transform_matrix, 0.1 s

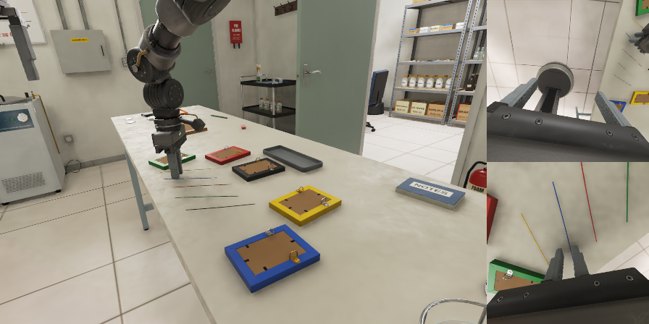R 620 -349 19, 0 0 -100, -90 43 0, 18. L 448 -90 294, 0 0 -100, 0 -100 0, 110. Camera -53 -299 293, 87 -32 -37, -36 -93 -6
right matrix: -0.434 -0.901 -0.003 0.620 -0.901 0.434 0.003 -0.349 -0.001 0.004 -1.000 0.019; gripper: 0.018
left matrix: 1.000 0.000 -0.001 0.448 0.000 -1.000 0.001 -0.090 -0.001 -0.001 -1.000 0.294; gripper: 0.110

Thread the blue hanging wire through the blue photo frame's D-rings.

right matrix: -0.435 -0.900 0.000 0.620 -0.900 0.435 0.002 -0.349 -0.002 0.001 -1.000 0.011
left matrix: 1.000 0.000 -0.001 0.448 0.000 -1.000 0.000 -0.090 -0.001 0.000 -1.000 0.295
